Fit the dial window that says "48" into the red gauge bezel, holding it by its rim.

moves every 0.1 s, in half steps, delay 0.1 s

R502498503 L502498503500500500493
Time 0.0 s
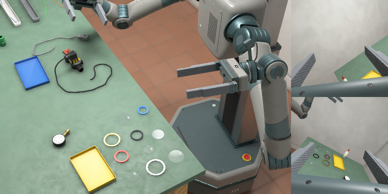C546 R438748592537507407417458464128e463807681 L519712467401507484487531594128e604788459

L488510503501500494500
L467532505505498487492
L442558508509496477500
L423582511511494470493
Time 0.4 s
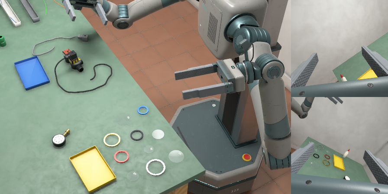C546 R438748592536507407417458464128e463807681 L516716467402512484488530595113e605787459

L415598517512492465500
L415608524513492462492
L424610530514494464500
L436610534514494464500
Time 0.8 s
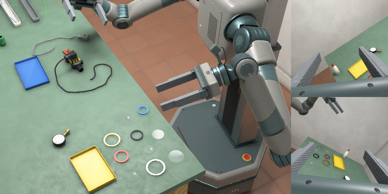C546 R438748592536507407417458464128e463807681 L501732470407533482490525596098e608779457

L447604536514494467493
L460594534511494470500
L472586534509496474500e480454489
L479582534510496476492e439512493
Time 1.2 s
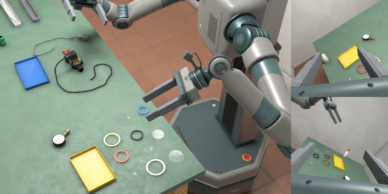C546 R438748593536507407417458464128e463807681 L492750475416551481490520598091e612763454

L482594544511496473500e410548496
L482608556512494468493
L491620564514494464500
L500624570515494461492
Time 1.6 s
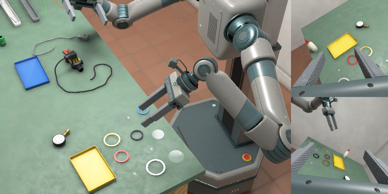C546 R438748592536507407417458464128e463807681 L489767482426565483490514598076e600767453

L515626572515494461500
L525626572515492461493e432546515
L535624573515492461500e449528511
L541620571515492461500e461518507
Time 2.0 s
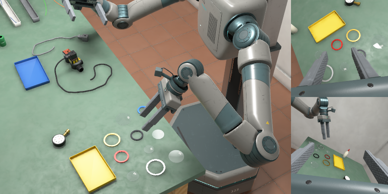C546 R438748593536507407417458464128e463807681 L491789494443581487489508599061e586776455

L547614565515494461500e470510506
R501498502 L549602558515494461500e473504504
L546582546512494465500
L538562535511494470500e479506505
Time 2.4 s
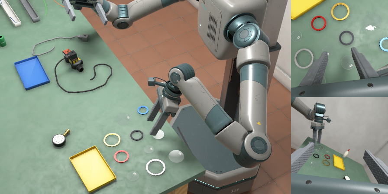C546 R438748593536507407417458464128e463807681 L498808505464593492486503599061e580778456

L525536522508496480500e487502502
L514516510
hold
hold
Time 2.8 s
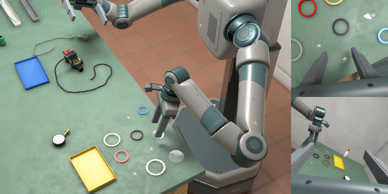C546 R438748593536507407417458464128e463807681 L502815508474597495484500599061e578778456

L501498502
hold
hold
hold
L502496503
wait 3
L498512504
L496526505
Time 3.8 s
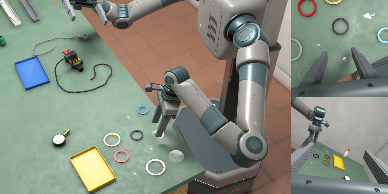C546 R438748593536507407417458464128e463807681 L502815508474597496484500599061e577778456

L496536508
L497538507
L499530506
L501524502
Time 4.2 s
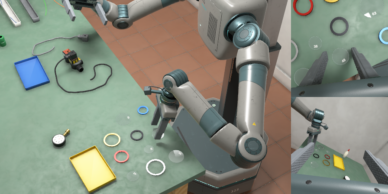C546 R438748593536507407417458464128e463807681 L501820509474597496484500599061e578781457

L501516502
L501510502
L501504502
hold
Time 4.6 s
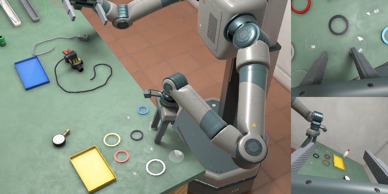C546 R438748593536507407417458464128e463807681 L501824509474597496484500599061e579782458

hold
L495482511
L487468521
L471464542e426492509
L457474558e407482513
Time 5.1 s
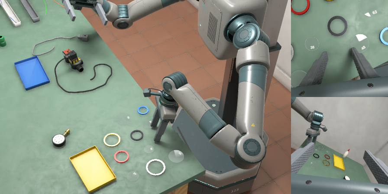C546 R438748593536507407417458464128e463807681 L500822510474597496484500599061e576783458

L455494562e411482515
L463510552e430496519
L478520535
L489522520
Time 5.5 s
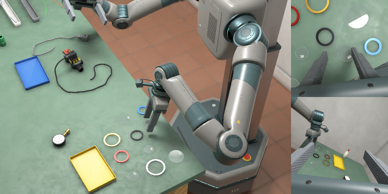C546 R437748593536507407417458464128e463807681 L493820519475597495484501599061e562780460

L497518509
L499514506
hold
hold
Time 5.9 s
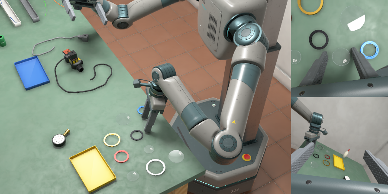C546 R438748593537507407417458464128e463807681 L492824522475597495484500599061e560782462

hold
L499502503
L498504504
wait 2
L498504504
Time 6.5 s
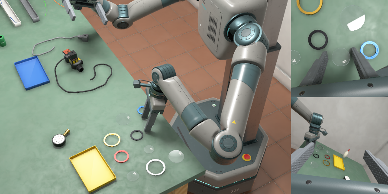C546 R438748593537507407417458464128e463807681 L492824522475597496484500599060e560783462

hold
hold
R501498502 L498504504500500500484
hold
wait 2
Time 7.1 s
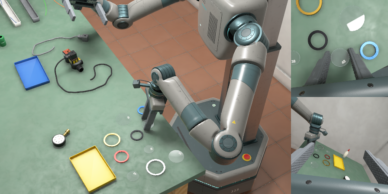C546 R438748593536507407417458464128e463807681 L491824522475597496484500599047e560783462

hold
R503498501 L503504501500500500497
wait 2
L499492496
L494482487501498497500
L484470470501498494500
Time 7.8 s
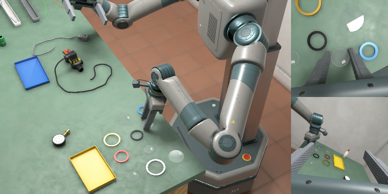C546 R438748593537507407417458464128e463807681 L491824522475597496484500599047e559783462

L472464451
L460466431501500494500
R503498501 L449472414500500493500
L443482406500498493500
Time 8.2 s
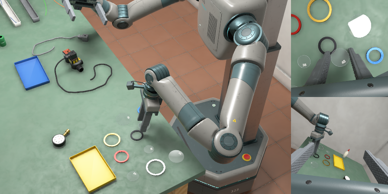C546 R438748593536507407417458464128e463807681 L487819515478597496483500599047e559779461

L440488401500498493500
L440494398501498494500
L441500400501498494500
L448506410501498494500
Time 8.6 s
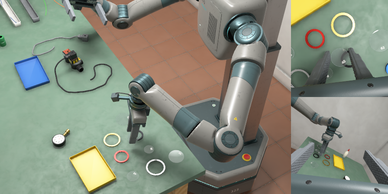C546 R438748593536507407417458464128e463807681 L476817499483599497483500598047e559775460

L456512426498500494500
L468516447499500496500
L479518466498500497500
L490514482
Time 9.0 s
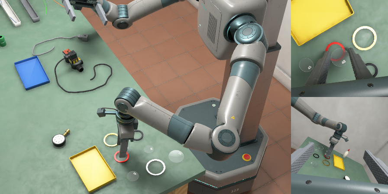C546 R438748592536507407417458464128e463807681 L468819485487599498482499598047e555774461

hold
hold
hold
L501498502
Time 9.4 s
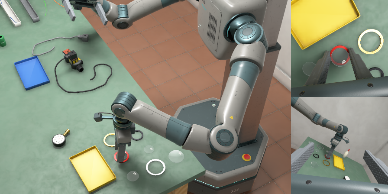C546 R438748593536507407417458464128e463807681 L467821482488599498482500598047e555774461

hold
L501500502
L500504500502498499500
L498508501
L499508503
L499506503
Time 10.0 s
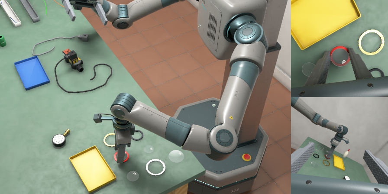C546 R438748593536507407417458464128e463807681 L467822482488599498481499598047e555775461

hold
L498500501
L497500499
hold
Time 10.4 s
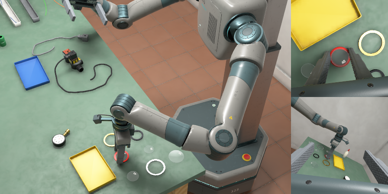C546 R438748593536507407417458464128e463807681 L466823482488599498481499598047e554775462

L498498501
hold
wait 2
L501498502500500500510
hold
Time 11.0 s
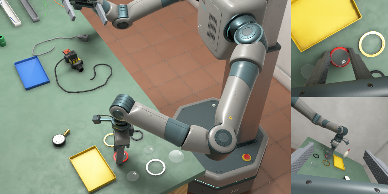C546 R438748593536507407417458464128e463807681 L466823482488599498481499598047e554775462

hold
hold
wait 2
L501482502498500504515
L503462501497500507531
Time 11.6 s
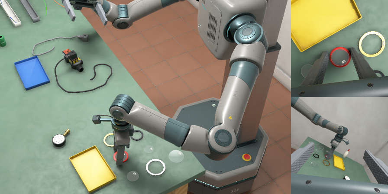C546 R438748593536507407417458464128e463807681 L466823482488599498481499598060e554775462

L508434502497500509500
L515414504498500511500
L526396506497500514500
L533390506497500514500
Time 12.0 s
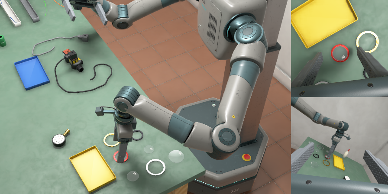C546 R438748593537507407417458464128e463807681 L467812482483598497481500598088e556772460

L536404507499500513500
L532424507500500510500
L523454506
hold
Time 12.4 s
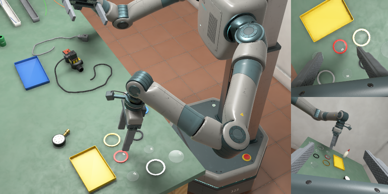C546 R438748593537507407417458464128e463807681 L472797483475597496481500598088e561766457

hold
L501496502
hold
hold
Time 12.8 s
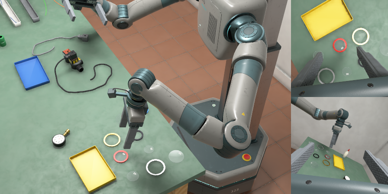C546 R438748592536507407417458464128e463807681 L473795483475597496481500598088e562765457

hold
hold
hold
hold
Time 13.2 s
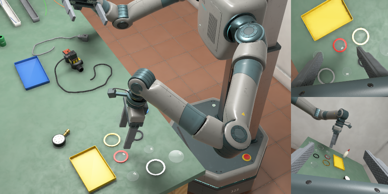C546 R438748592537507407417458464128e463807681 L473795483475597496481500598088e562765457

hold
hold
hold
hold
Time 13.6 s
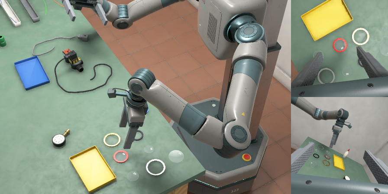C546 R438748592537507407417458464128e463807681 L473795483475597496481499598088e562765457

done
